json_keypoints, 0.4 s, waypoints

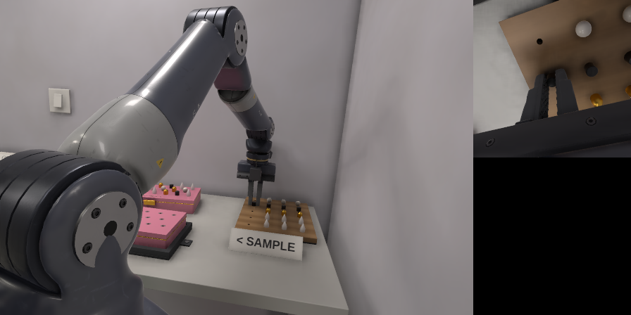R 631 98 891, 1 0 -100, 40 -92 0, 12. Base. Camera -51 -260 1174, 83 52 -19, 54 -84 6
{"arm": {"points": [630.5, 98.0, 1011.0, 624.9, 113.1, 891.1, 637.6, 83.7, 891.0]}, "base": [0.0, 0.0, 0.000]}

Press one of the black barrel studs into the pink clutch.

{"arm": {"points": [630.0, 97.9, 1027.3, 626.7, 107.7, 907.3, 634.8, 89.1, 907.3]}, "base": [0.2, 0.0, 0.000]}
